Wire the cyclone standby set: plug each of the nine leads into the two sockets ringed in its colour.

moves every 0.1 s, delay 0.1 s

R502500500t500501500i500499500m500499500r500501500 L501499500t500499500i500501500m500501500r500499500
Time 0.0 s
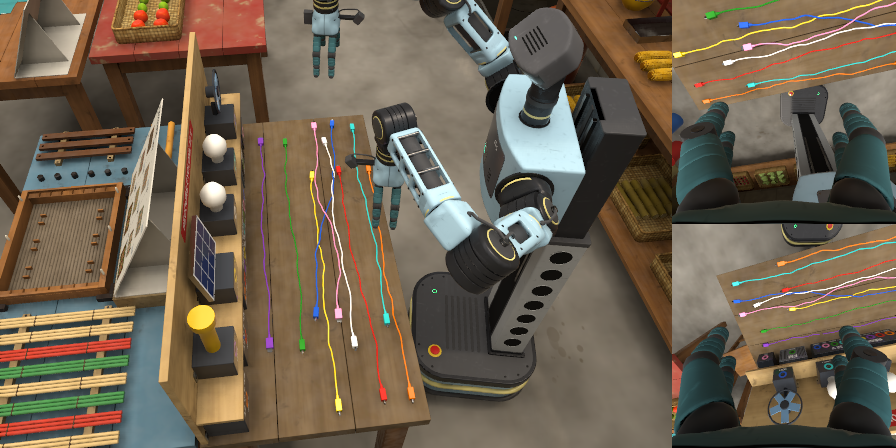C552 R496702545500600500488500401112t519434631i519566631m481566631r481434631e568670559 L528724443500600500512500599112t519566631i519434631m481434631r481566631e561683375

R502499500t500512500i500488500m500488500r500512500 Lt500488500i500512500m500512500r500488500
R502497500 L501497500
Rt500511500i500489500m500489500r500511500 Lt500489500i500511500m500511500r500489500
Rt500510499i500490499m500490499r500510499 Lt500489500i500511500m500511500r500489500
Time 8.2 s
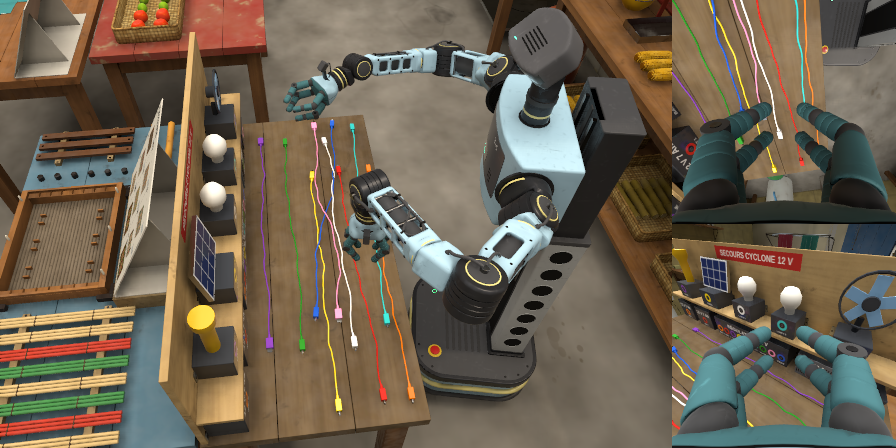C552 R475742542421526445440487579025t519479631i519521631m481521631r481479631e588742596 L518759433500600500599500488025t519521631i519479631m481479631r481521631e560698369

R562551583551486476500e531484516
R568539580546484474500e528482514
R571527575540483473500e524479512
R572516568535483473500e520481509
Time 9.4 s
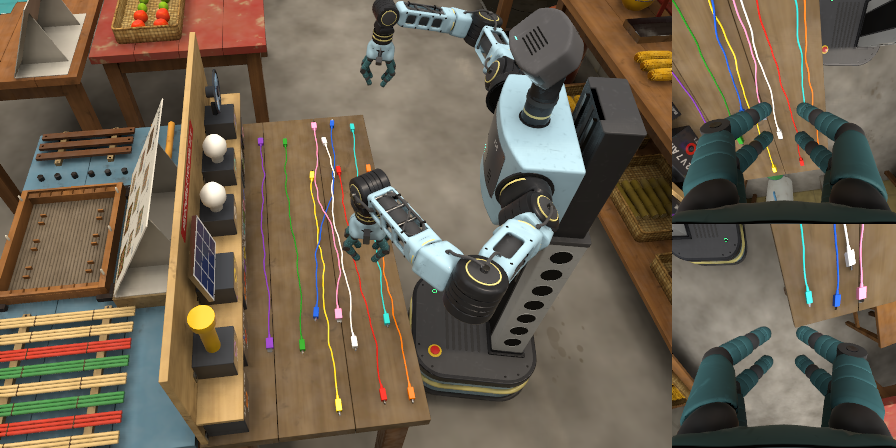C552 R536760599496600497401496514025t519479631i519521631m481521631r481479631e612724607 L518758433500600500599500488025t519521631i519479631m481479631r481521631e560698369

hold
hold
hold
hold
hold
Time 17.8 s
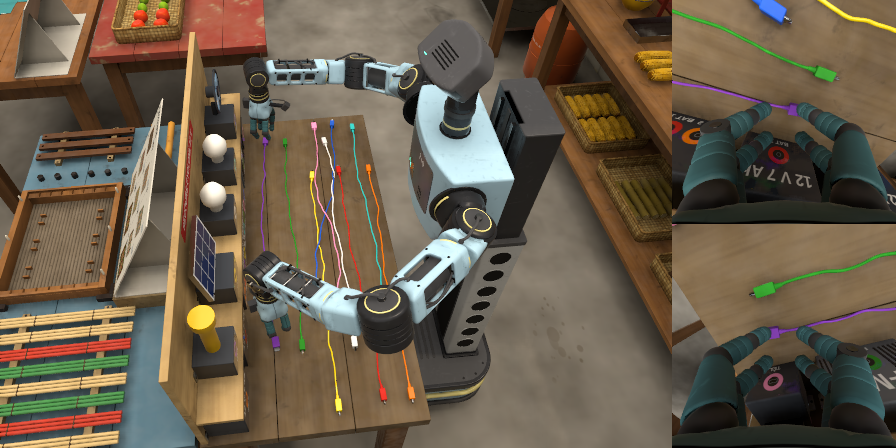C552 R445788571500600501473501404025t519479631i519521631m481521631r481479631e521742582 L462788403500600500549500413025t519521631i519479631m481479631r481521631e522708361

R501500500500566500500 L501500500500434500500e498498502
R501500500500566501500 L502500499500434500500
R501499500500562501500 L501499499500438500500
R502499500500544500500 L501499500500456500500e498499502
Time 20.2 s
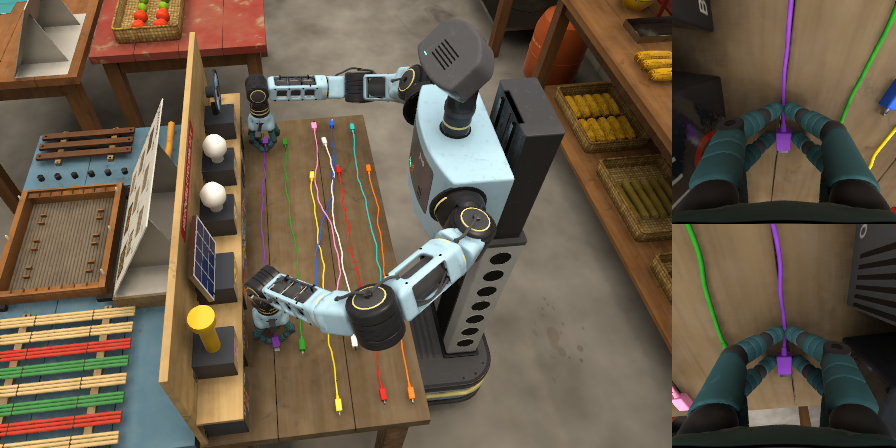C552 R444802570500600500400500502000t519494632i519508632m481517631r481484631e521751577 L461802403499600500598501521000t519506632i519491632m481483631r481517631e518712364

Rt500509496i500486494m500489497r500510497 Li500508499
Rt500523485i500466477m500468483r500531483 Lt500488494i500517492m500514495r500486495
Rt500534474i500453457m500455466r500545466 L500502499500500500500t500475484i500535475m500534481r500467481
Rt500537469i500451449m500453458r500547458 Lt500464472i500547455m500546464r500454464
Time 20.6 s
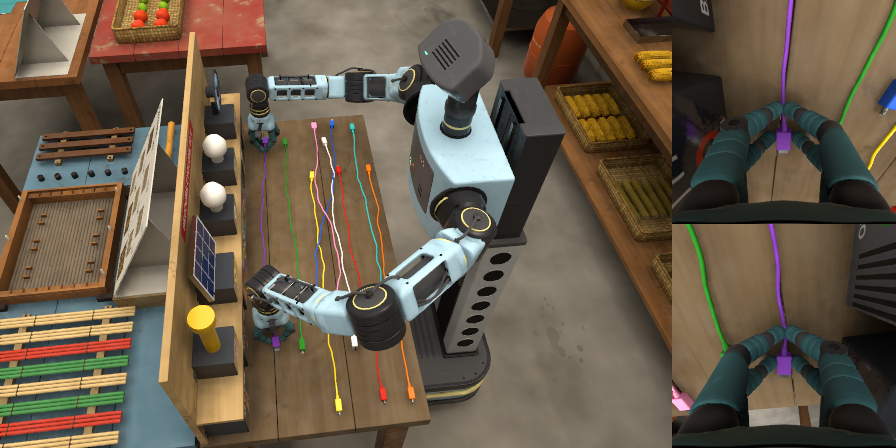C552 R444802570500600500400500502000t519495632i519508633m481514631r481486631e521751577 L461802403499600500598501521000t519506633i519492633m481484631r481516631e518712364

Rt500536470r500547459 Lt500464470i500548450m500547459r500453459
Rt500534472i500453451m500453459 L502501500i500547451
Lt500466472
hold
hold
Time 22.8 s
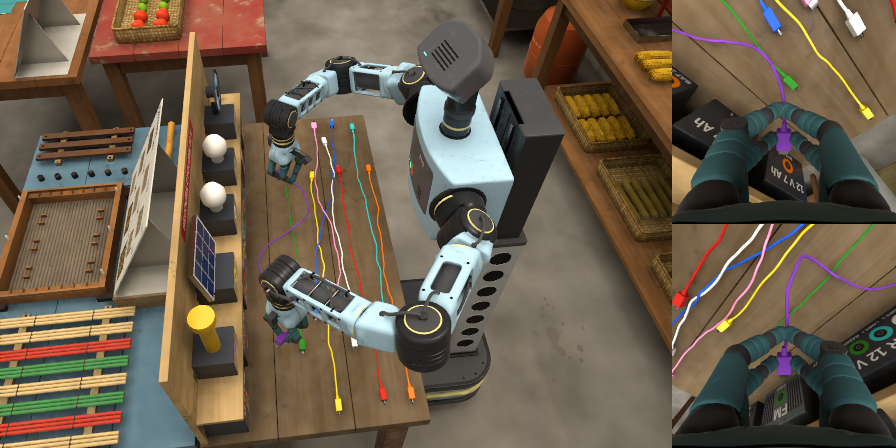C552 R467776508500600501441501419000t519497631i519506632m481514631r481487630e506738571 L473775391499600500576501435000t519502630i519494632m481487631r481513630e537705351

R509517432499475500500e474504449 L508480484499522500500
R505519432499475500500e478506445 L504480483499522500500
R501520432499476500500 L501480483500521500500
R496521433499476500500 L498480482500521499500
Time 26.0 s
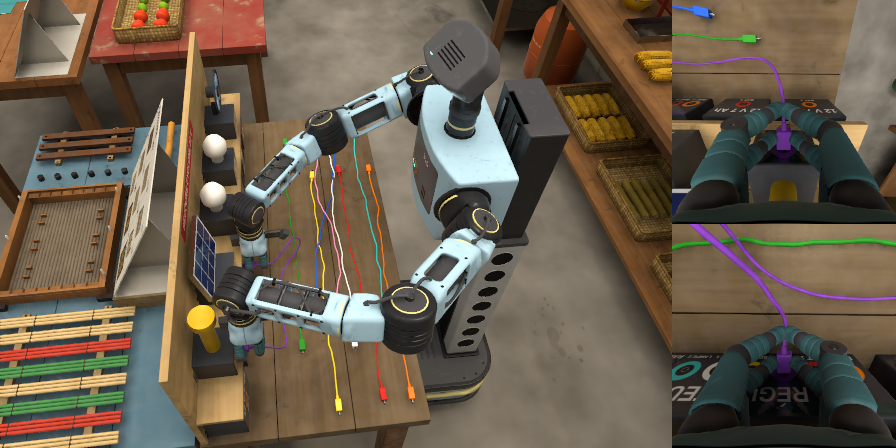C552 R449794449501600500512500401000t519497631i519506632m481513631r481486631e494735509 L456760374501600500510500401000t519502630i519494632m481486631r481513630e528701358

hold
R495502501t499533473i500453452m500454460r500546460 L496501500t500467473i500547452m500546460
R499502501t499523483i500462468m500462473r500538473 L500501501t500477483i500538468m500538474r500463474
R500502502t499501495i500489490m500485492r500515492 L501501501t500499496i500512491m500515493r500485493
Rt500484500i500511498m500505500r500496500 Lt500516500i500489498m500496500r500505500
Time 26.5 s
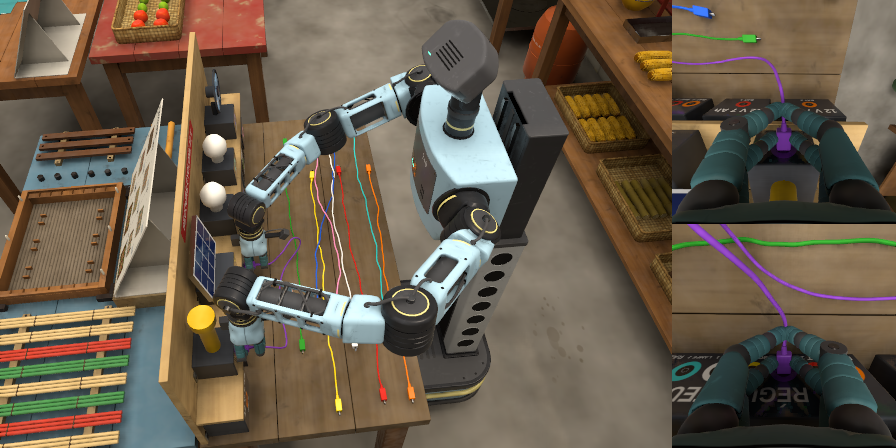C552 R449794449500600500512500401000t519497630i519506632m481513631r481486631e494735510 L456760374500600500510500401000t519503630i519494632m481486631r481514630e529701357

R499501502t500482501i500516499m500507500r500493500 Lt500517501i500484499m500493500r500507500
R500499502500501500500t500486502i500515501m500504501r500496501 L501500501500499500500t500510502i500488501m500497501r500503501
R507490504500506500500t500495501i500511502m500504501r500496501 L508493502500493500500t500505501i500492501m500496501r500503501
R515480508500511500500i500502501m500501501r500499501 L515486502500487500500m500499500r500501500e511494495
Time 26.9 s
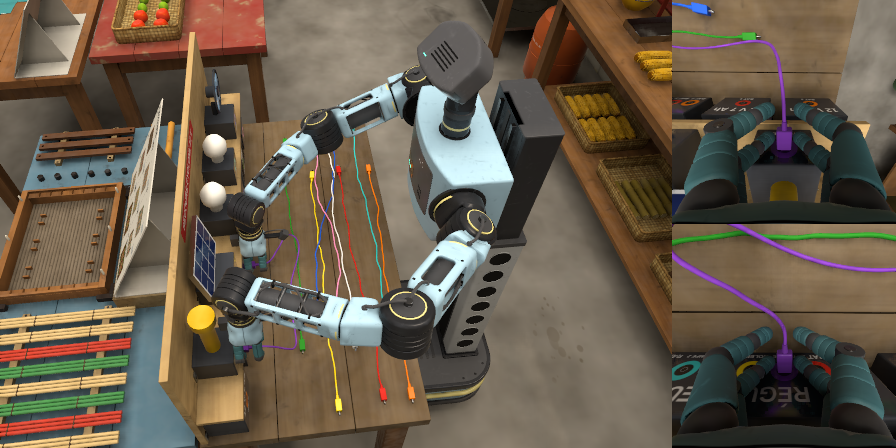C552 R448794450499600500511500401023t519480631i519519630m481519631r481481631e493736512 L455760374500600500511500401019t519518631i519482631m481482631r481519631e529701356

R519471515500517500500e493495527 L521483503500483500500i500499500
R520468523500520500500t500501500m500499500 L524485503500481500500r500499500
R516469530500522499500r500501500 L526489504500481500500
R513471535500522499500i500499500 L526493503500480500500
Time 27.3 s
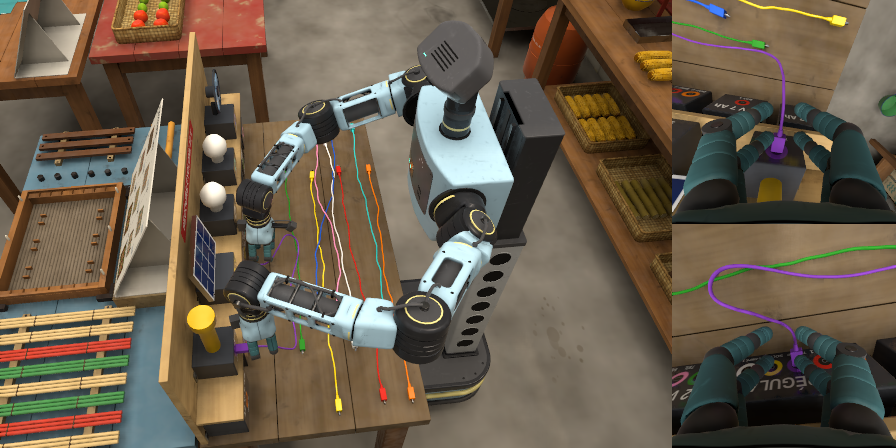C552 R454785454499600500492500400023t519481631i519519631m481520632r481481631e491735520 L462755375500600500530500405021t519519631i519481631m481481631r481519631e535700353

R510475539500522499500 L527498503500480499500
R510478541500522499500 L528501502500480499500
R509482544500522499500 L527505503500481499500
R509485545500522499500e504495542 L526508502500481500500
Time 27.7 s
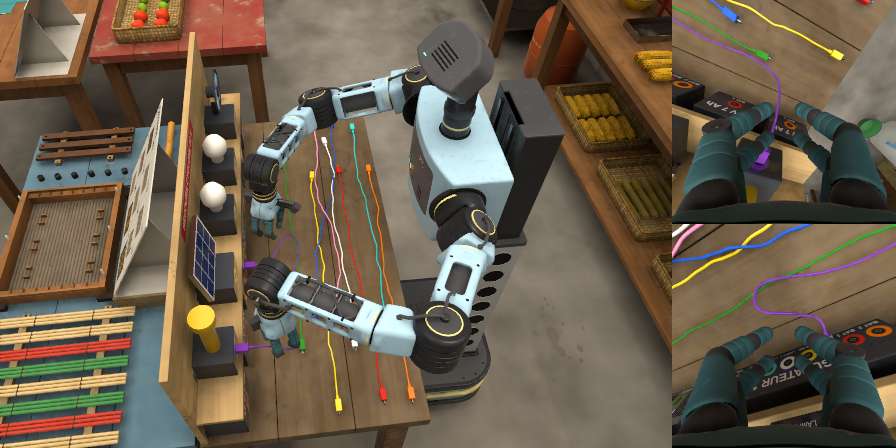C552 R457777467499600500466499406022t519481631i519519631m481519631r481481631e491735534 L471755375500600500552500415021t519519631i519481631m481481631r481518631e542701349

R508489546500522499500e505491542 L525511502500481500500
R508492544500522499500e507491540 L524513502501481500500
R507495538500519499500 L521514502500482499500
R506497531501515499500 L518514502500484499500
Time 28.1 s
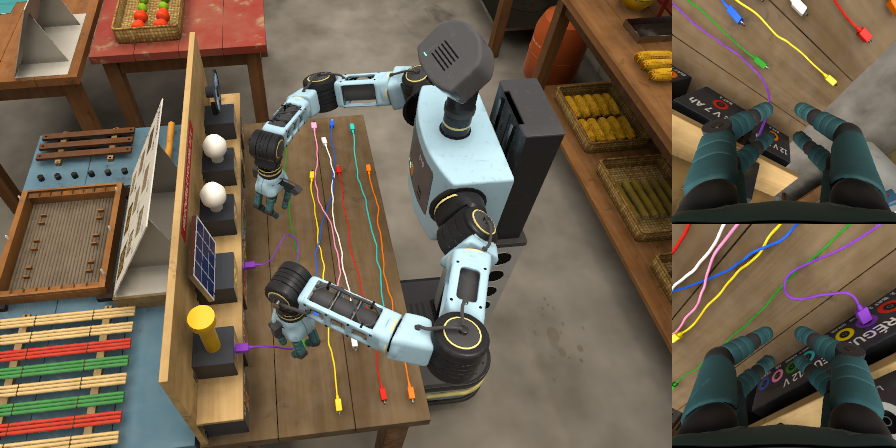C552 R460773482499600499444499417022t519481631i519519631m481519631r481481631e493733548 L479759376499600500570501428021t519519631i519481631m481481631r481518631e550705346

R504499520501509499500 L512510501500489499500
hold
hold
hold
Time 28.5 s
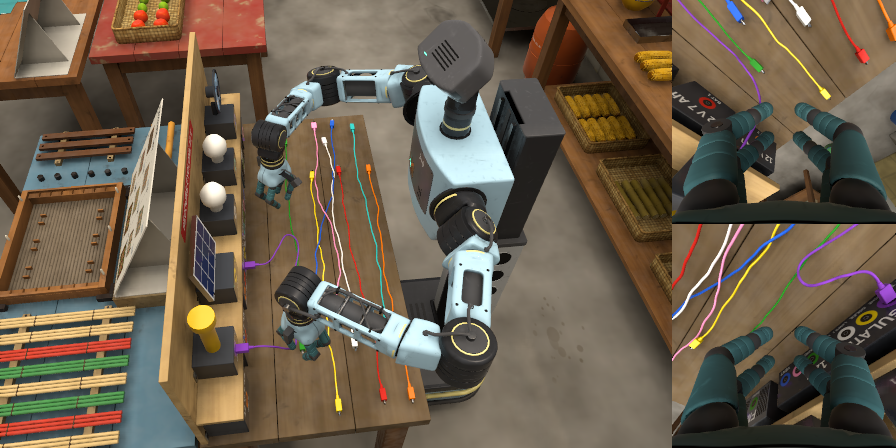C552 R461773488500600500435500424022t519481631i519519631m481519631r481481631e495733555 L483762376500600500578500438021t519519631i519481631m481481631r481518631e553708345

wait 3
R500500502 L500498502
hold
hold
R501499502 L501499501
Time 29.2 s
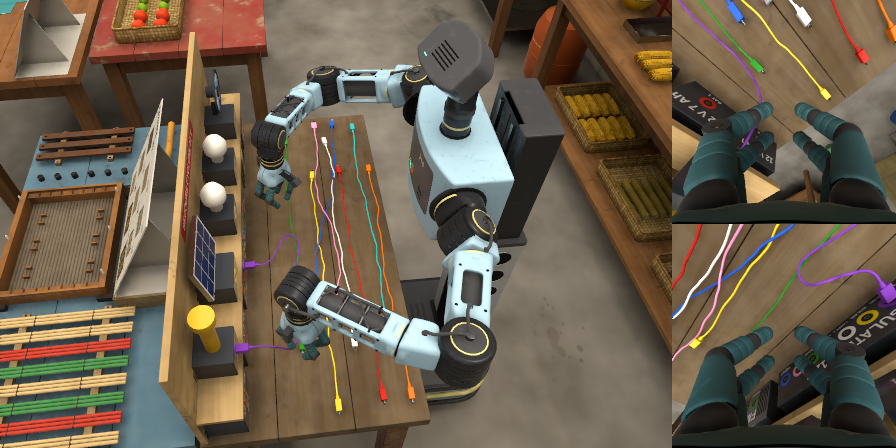C552 R461773488500600500435500424022t519481631i519519631m481519631r481481631e495733555 L483762376500600500578500438021t519519631i519481631m481481631r481518631e553708345

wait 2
B500499500
B500491500
B501477500
B502461500
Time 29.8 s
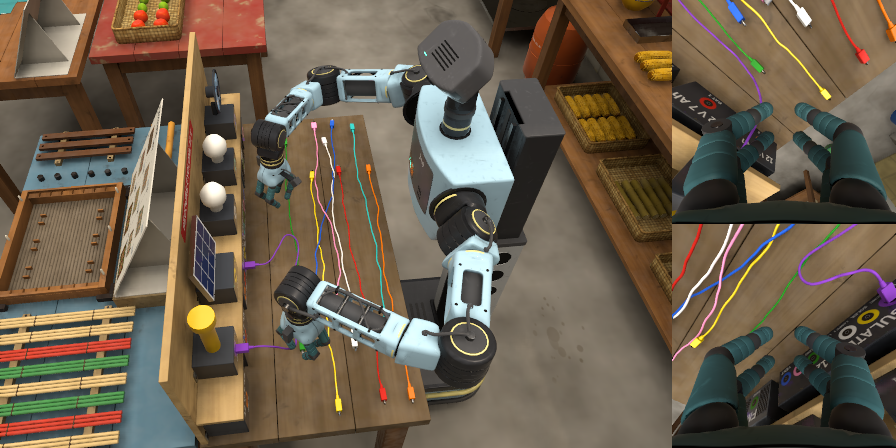C552 R461772489500600501435501424022t519481631i519519631m481519631r481481631e495733556 L483762376500600501578500438021t519519631i519481631m481481631r481518631e553708346

B503449500
B504443499
B504445499
B503454500
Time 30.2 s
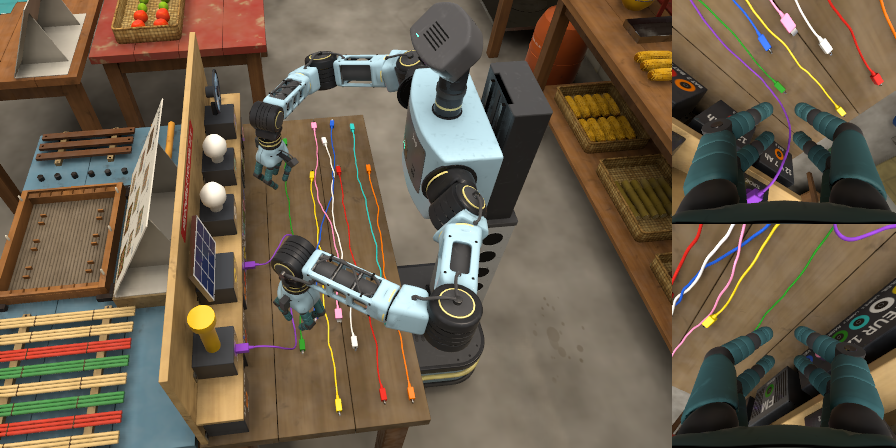C552 R458773509500600500435500424022t519481631i519519631m481519631r481481631e493733575 L480762396500600500578500437021t519519631i519481631m481481631r481518631e550707365

B501469500
B500485500
hold
hold
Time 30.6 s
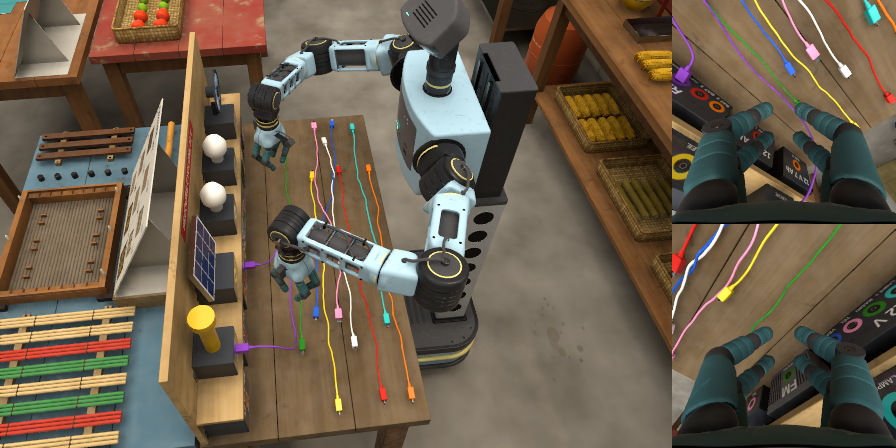C552 R456773524500600500435500424022t519481631i519519631m481519631r481481631e491733589 L478761411501600500578499437021t519519631i519481631m481481631r481518631e548708379

hold
hold
hold
hold
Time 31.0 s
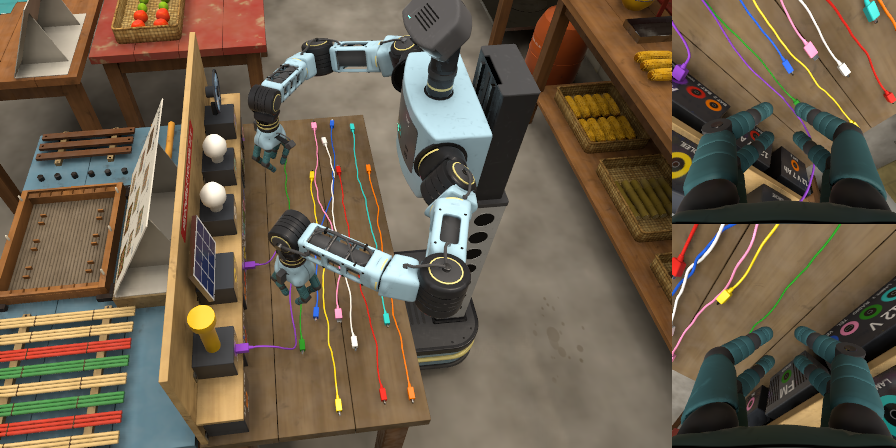C552 R457772522500600500435500424022t519481631i519519631m481519631r481481631e491733589 L478762409500600501578500437021t519519631i519481631m481481631r481518631e548708379

hold
hold
R502501512500506500500 L506505496500493500500
R503503525500512500500 L510511492500487500500
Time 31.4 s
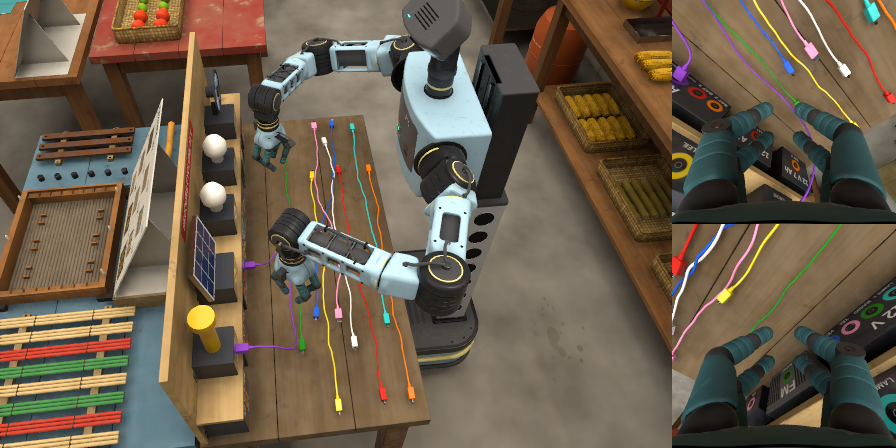C552 R457772522500600500435500424022t519481631i519519631m481519631r481481631e491733589 L478762409500600500578500437021t519519631i519481631m481481631r481518631e548708379

R504506538500517500500 L513517489500482500500
R505506544500520500500 L513519488499480500500
R505507546500521500500 L512520488499480500500
R505507546500522500500 L509522488499480500500
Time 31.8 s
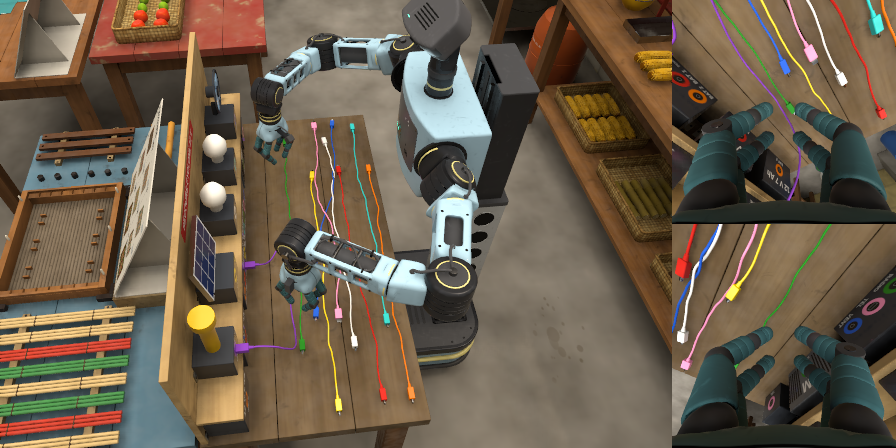C552 R458774532500600500423500436022t519481631i519519631m481519631r481481631e495734597 L481767406500600501588500452021t519519631i519481631m481481631r481518631e552711378

R505507546500522500500 L505523490500480500500
R505508546500522500500 L501524491500480500500
R505510546500522500500 L495523494500480501500
R505513545500522500500 L491523496499480501500
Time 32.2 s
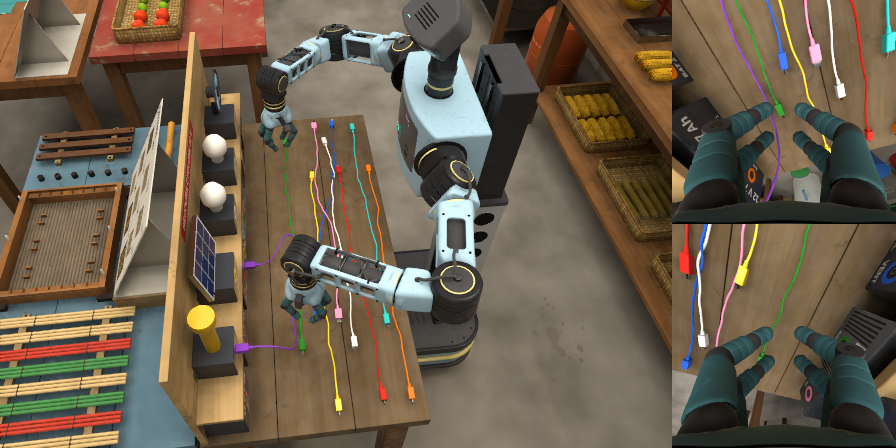C552 R459777548500600500409499458022t519481631i519519631m481519631r481481631e504734609 L483775402501600501597500475021t519519631i519481631m481481631r481518631e555714377

R505518541500521499500 L488522499499480501500
R504522536501520499500 L488522500500480500500
R503524526501517500500 L490522501500481500500
R502522517501514500500 L494520501500483501500
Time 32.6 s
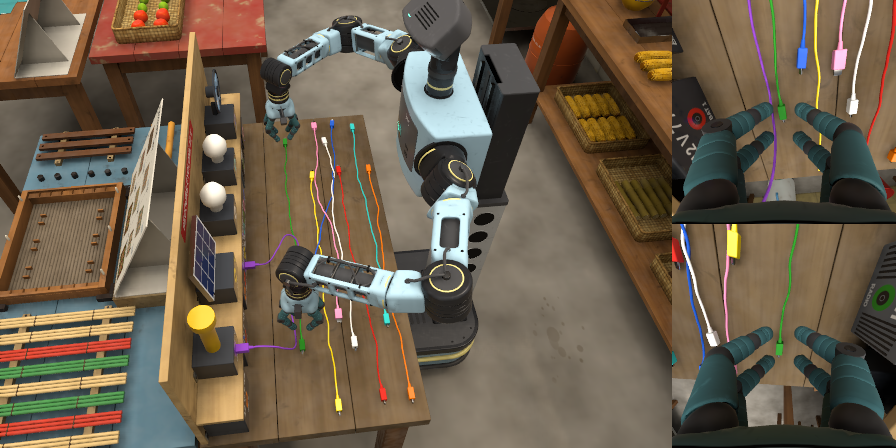C552 R461782562500600500402500482022t519481631i519519631m481519631r481481631e514733618 L479783401500600500600500499021t519519631i519481631m481481631r481518631e551713378

R502515508500509500500 L498514500500489501500
L501506500500494501500
R501502501 L501501500
hold
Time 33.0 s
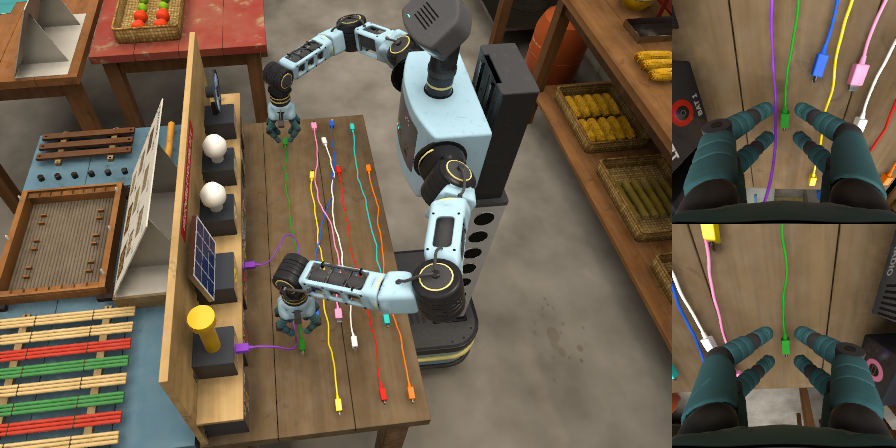C552 R461788566500600500400500496022t519481631i519519631m481519631r481481631e517733619 L477789401500600500599500514021t519519631i519481631m481481631r481518631e548713378

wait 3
R501499500
R501499499
hold
hold
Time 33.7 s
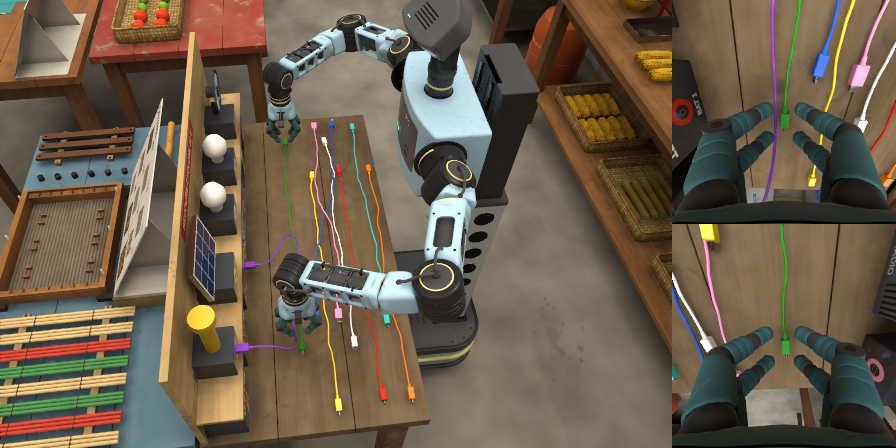C552 R461788566500600500400500496022t519481631i519519631m481519631r481481631e517733619 L477789401500600500599500515021t519519631i519481631m481481631r481518631e548713378

hold
L507502499500501500500
L513506499500502500500
L515513499
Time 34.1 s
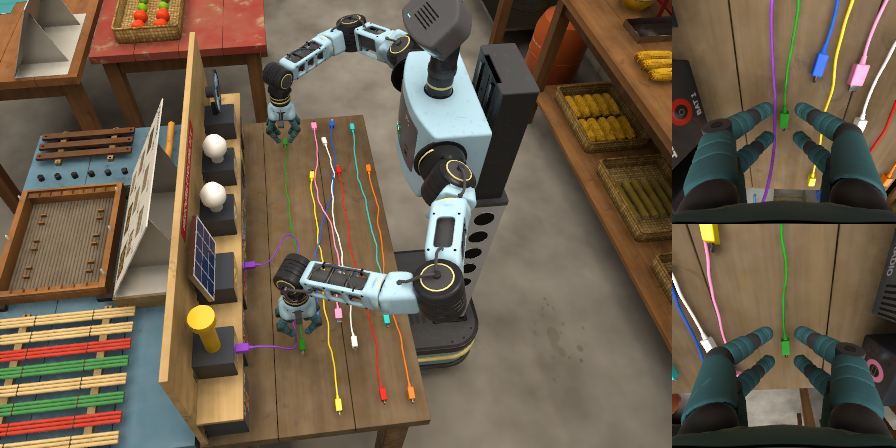C552 R461788566500600500400500496022t519481631i519519631m481519631r481481631e516733619 L478789401500600500599500514021t519519631i519481631m481481631r481518631e548713378

L511519500499503500500
L506523500
L503523501500503500500
L498516500
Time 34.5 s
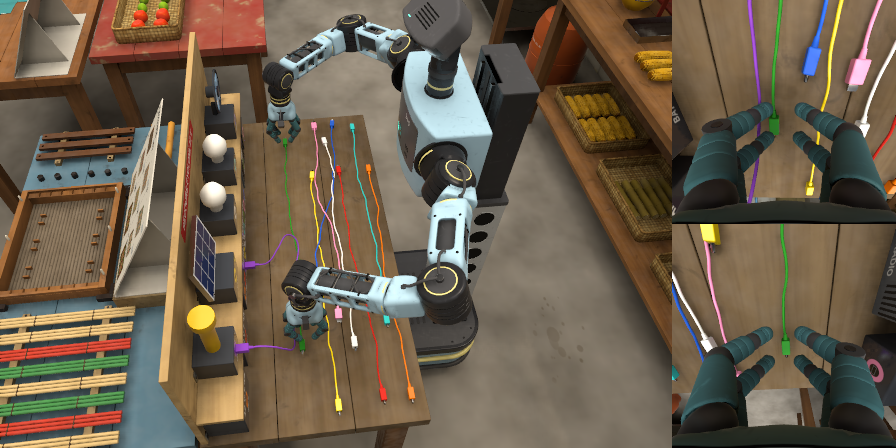C552 R461788566500600500400500496022t519481631i519519631m481519631r481481631e516733619 L482796401500600499599500511021t519519631i519481631m481481631r481518631e551715378

R501502501 L495508500500501500500
R501513504500497501500 L492503499
R500526507500494501500 L492503500
R499532507500494501500e502504500 L493505499
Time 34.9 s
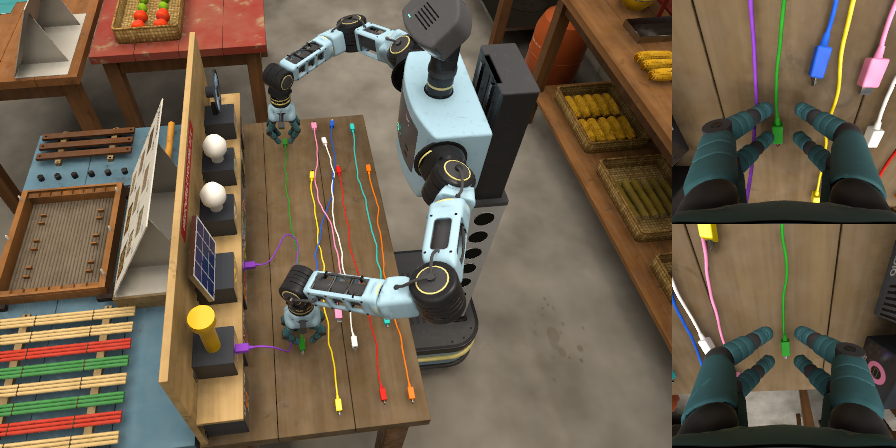C552 R461791567500600500400500494022t519481631i519519631m481519631r481481631e517733619 L480799400500600500600500510021t519519631i519481631m481481631r481518631e548715378

R500531505t500504500i500495500m500494500r500506500 L496507500t500495500i500504500m500504500r500495500
R500523502 L499508500
R501516501t500504500i500495500m500494500r500506500 L501506500t500495500i500504500m500504500r500495500
R501508500t500504500i500495500m500494500r500506500 L501504500t500495500i500504500m500504500r500495500
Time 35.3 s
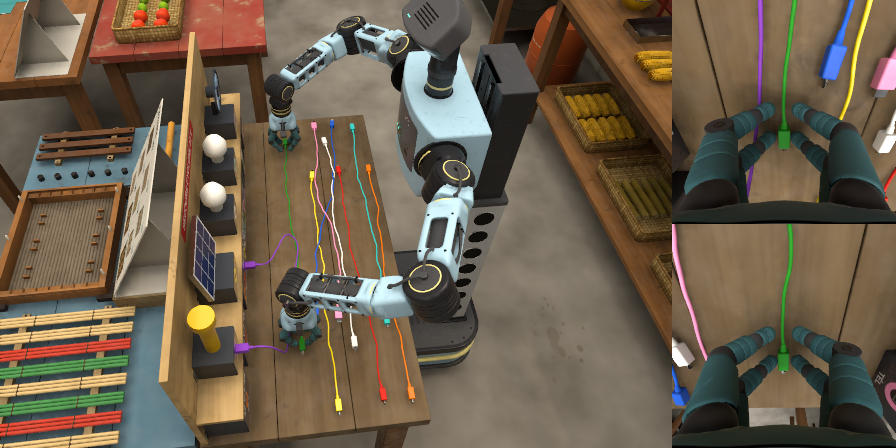C552 R461801568500600500401500490015t519484631i519515631m481515631r481485631e517735619 L478802400500600500599500510015t519515631i519484631m481484631r481515631e545715379

Rt500504500i500495500m500499499r500501499 Lt500495500i500504500m500504500r500495500
R501501500t500504500i500495500m500499499 Lt500495500i500504500m500501500r500499500
Rt500504500i500495500r500500499 Lt500495500i500504500m500499500
Rt500504500i500495500 Lt500495500i500504500
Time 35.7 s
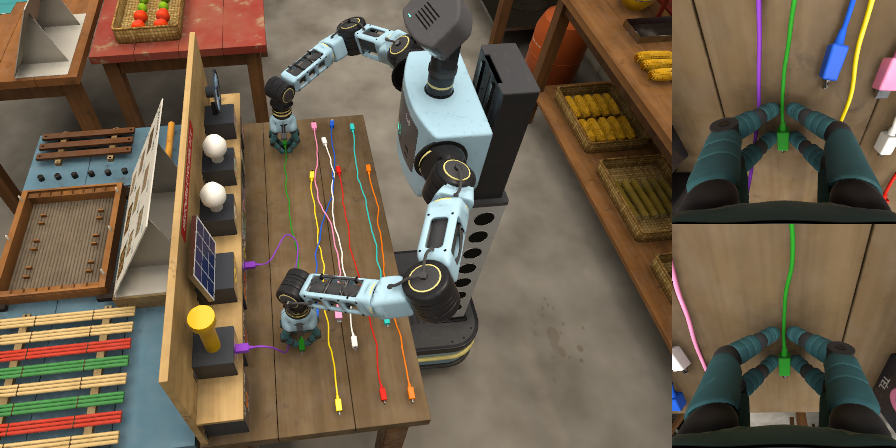C552 R461802568499600500401499490005t519489631i519510631m481514631r481486631e517736619 L478802400500600499599500510005t519509631i519488631m481485631r481513632e545715379

Rt500504500i500495500m500499500 Lt500495500i500504500
Rt500505500i500495500 Lt500495500i500505500
Rt500505500i500494500 Lt500494500i500505500
Rt500506500i500493499 Li500506500
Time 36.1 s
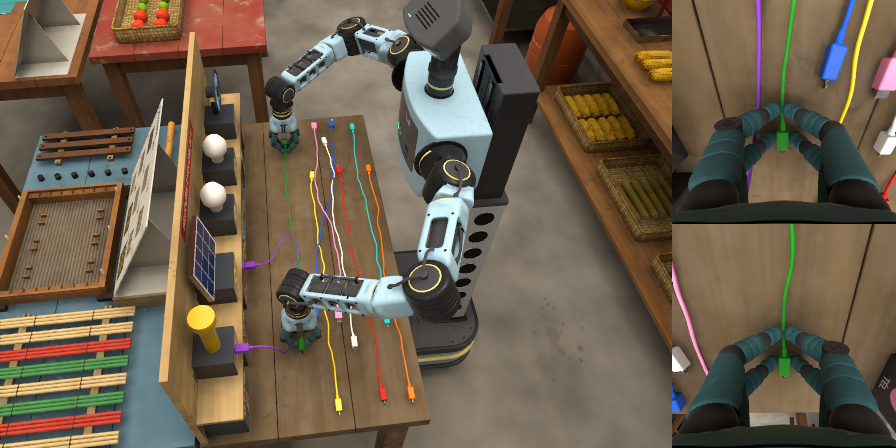C552 R461802568499600500401499490000t519492632i519508632m481515631r481486631e517736619 L478802400500600500600500510000t519506632i519490632m481484631r481513631e545715379

Rt500503498i500495498m500497499r500502499 Lt500497498i500503498m500502499r500498499
Rt500517491i500475486m500476489r500523490 Lt500483490i500525487m500523490r500477489
Rt500530480i500458466m500459472r500540473 Lt500470479i500541468m500540474r500460472
Rt500537471i500452450m500452457r500547458 Lt500463470i500549453m500547459r500453457
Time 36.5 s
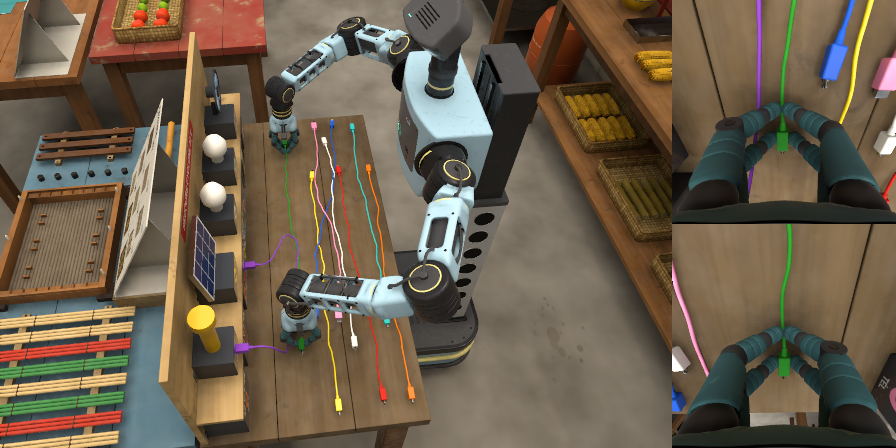C552 R461802568499600500401499490000t519492632i519507632m481513631r481488631e517736619 L478802400500600500600500510000t519505632i519490632m481486630r481511631e545716379

hold
hold
Ri500453451 Lt500467473i500546455
R501499500500498500500 L502497502500501500500
R501493500500492500500 L503486505500505500500
